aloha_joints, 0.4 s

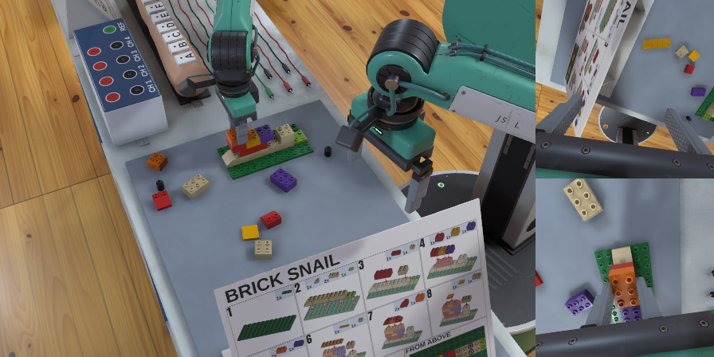R joints 101 50 -110 103 -85 78 -117, 584 -273 96, 0 0 -100, -21 -98 0, 31. L joints 115 32 -93 88 111 -100 58, 601 149 347, 1 0 -100, 0 -100 0, 110. Torso joints 533. Base. Camera 1057 545 1020, -36 -55 -75, -81 58 -3
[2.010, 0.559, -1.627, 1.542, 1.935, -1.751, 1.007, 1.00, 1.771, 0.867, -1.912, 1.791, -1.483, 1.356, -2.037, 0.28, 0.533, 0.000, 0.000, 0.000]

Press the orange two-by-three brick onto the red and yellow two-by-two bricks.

[2.013, 0.560, -1.626, 1.545, 1.936, -1.752, 1.009, 1.00, 1.770, 0.869, -1.908, 1.791, -1.475, 1.360, -2.041, 0.44, 0.533, 0.000, 0.000, 0.000]
